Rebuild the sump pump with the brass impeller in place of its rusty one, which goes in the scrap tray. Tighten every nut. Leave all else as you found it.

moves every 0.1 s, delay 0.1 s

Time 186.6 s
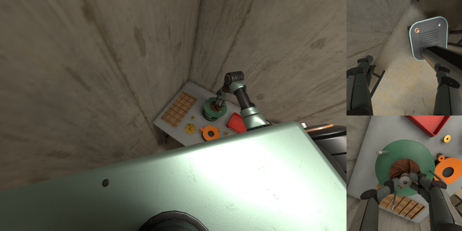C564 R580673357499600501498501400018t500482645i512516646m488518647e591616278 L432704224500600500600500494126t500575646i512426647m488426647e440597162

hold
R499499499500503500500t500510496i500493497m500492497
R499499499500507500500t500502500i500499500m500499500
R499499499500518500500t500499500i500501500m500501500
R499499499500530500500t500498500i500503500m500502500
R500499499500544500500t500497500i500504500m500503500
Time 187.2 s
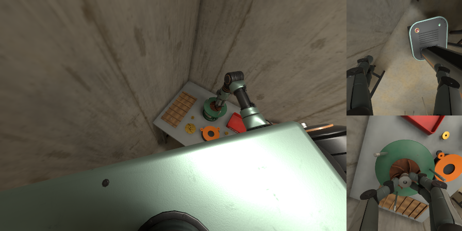C564 R580673357499600500481500402021t500480646i512518647m488519647e591616278 L432704224500600500600500494126t500575646i512426647m488426647e440597162

R500499499500553500500t500495500i500506500m500505500
R501499499500559500500i500506500m500504500
R501499498500560500500i500503500
R501499498500561500500
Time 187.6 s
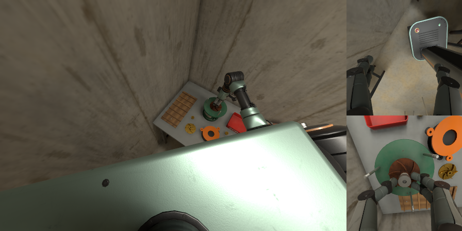C564 R581673357500600501419500441031t500476646i512524647m488523647e591616278 L432704224500600500600500494126t500575646i512426647m488426647e440597162

R500499498500561500500
R500499499500561500500
R499499499500561500500
R499499499500560500500
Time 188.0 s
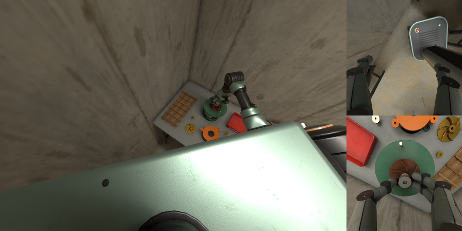C564 R581673356500600501402500522032t500475646i512524647m488524647e591616277 L432704224500600500600500494126t500575646i512426647m488426647e440597162

R499499499500561500500
R499499499500560500500
R499499499500559500500
R499499499500560500500
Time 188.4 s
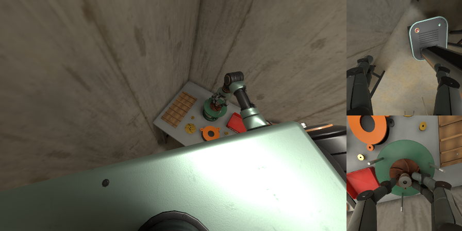C564 R581673356500600500443500582032t500475646i512524647m488524647e591616277 L432704224500600500600500494126t500575646i512426647m488426647e440597162

R499499499500560500500
R498499499500560500500
R498499499500560500500
R499500499500560500500
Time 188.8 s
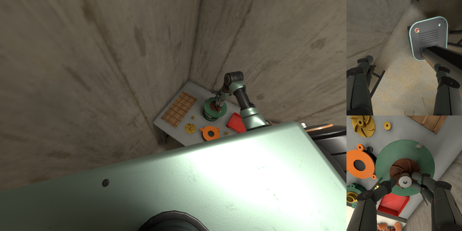C564 R580673356500600500535500594032t500475646i512524647m488524647e591616278 L432704224500600500600500494126t500575646i512426647m488426647e440597162

R499500500500560500500
R499499500500560500500
R499499500500560500500
R500499500500561500500
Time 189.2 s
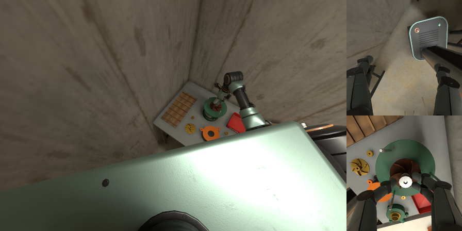C564 R580673356500600499593501536032t500475646i512524647m488524647e591616278 L432704224500600500600500494126t500575646i512426647m488426647e440597162

R500499500500560500500
R500499500500560500500
R500499500500559499500
R501499500500559499500
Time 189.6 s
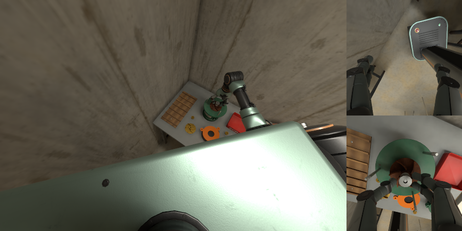C564 R580673357499600500593501464032t500475646i512524647m488524647e591616278 L432704224500600500600500494126t500575646i512426647m488426647e440597162

R500499500500553500500
R500499500500542500500
R500499500500526500500
hold
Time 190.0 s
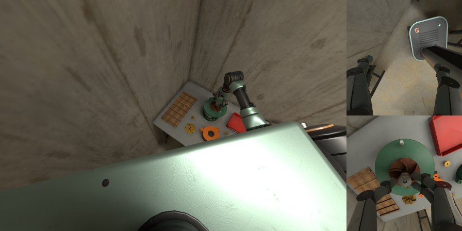C564 R580673357499600500540500408032t500475646i512524647m488524647e591616278 L432704224500600500600500494126t500575646i512426647m488426647e440597162

hold
hold
Rt500505500i500493500m500495500
R500499499500498500500i500490500
R500499499500495500500t500505500i500495500m500495500
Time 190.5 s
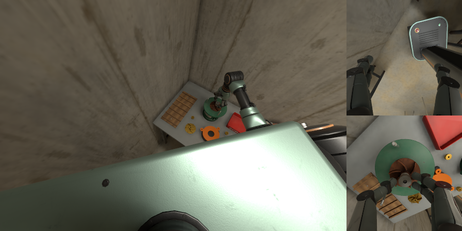C564 R580673357499600500536500407030t500476646i512523647m488523647e591616278 L432704224500600500600500494126t500575646i512426647m488426647e440597162

R500500499500491500500t500505500i500499500m500494500
R499499499500481500500t500505500i500501500m500495500
R499499499500469500500t500505498i500495498m500497498
R499499499500456500500t500508496i500491497m500495497
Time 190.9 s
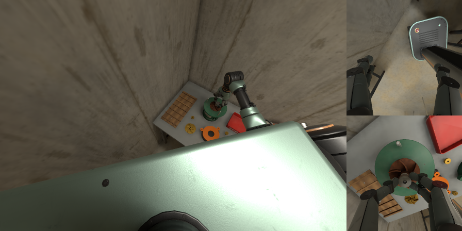C564 R580673357499600500554500416020t500481646i512519647m488517647e591616278 L432704224500600500600500494126t500575646i512426647m488426647e440597162

R499499499500447500500t500509496m500494497
R499499498501442500500t500510496i500491498m500492498
R499498498501440500500t500511495i500491497m500492497
R499498498500440500500t500512495i500490497m500491497
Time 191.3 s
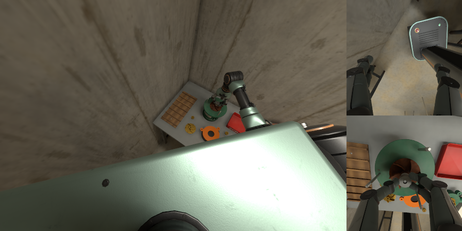C564 R580673357500600500594500465018t500482645i512517646m488517646e590616278 L432704224500600500600500494126t500575646i512426647m488426647e440597162

R499499498500439500500i500489497m500491497
R499498499500440500500
R500498498500440500500t500512495
R500498499500440500500t500513495i500489496m500490497
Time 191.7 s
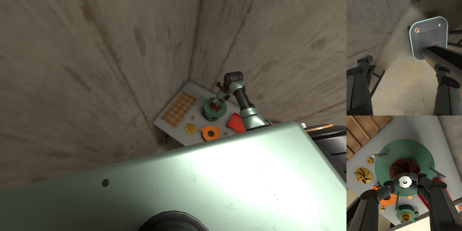C564 R580673356500600500588500547017t500482645i512517647m488517646e591616278 L432704224500600500600500494126t500575646i512426647m488426647e440597162

R500499499499440500500t500514494i500488495m500489496
R500498499499439500500
R500498499500440500500t500515494i500488496
R500498499500441500500t500516494i500487496m500488496
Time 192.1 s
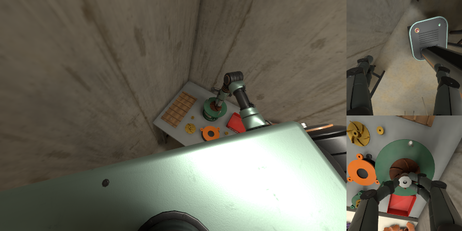C564 R580673356501600499523500597017t500482645i512516646m488516646e591616278 L432704224500600500600500494126t500575646i512426647m488426647e440597162

R500498499500439500500
R500498499500439500500
R500499499500439500500i500487495
R499499499500441500500
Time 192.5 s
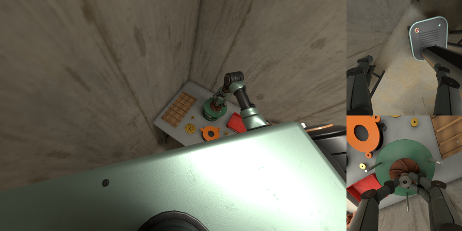C564 R581673356501600501435500576017t500483645i512517647m488516646e591616277 L432704224500600500600500494126t500575646i512426647m488426647e440597162

R499499499499440500500
R499499499499440500500
R499499499500440500500
R499498499500439500500
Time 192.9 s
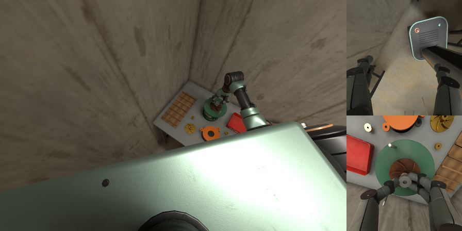C564 R581673356500600500401500512017t500482645i512516646m488516646e591616278 L432704224500600500600500494126t500575646i512426647m488426647e440597162

R499498499500440500500
R499499499500440500500
R499499499500439500500
R499498499500440500500
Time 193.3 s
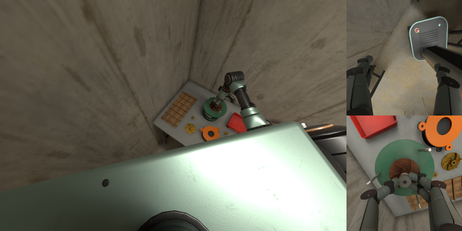C564 R581673357499600500433500426017t500482645i512516646m488516646e591616278 L432704224500600500600500494126t500575646i512426647m488426647e440597162

R499499499500448500500
R499499499500457500500
R499499499501474500500
R499499499501489500500
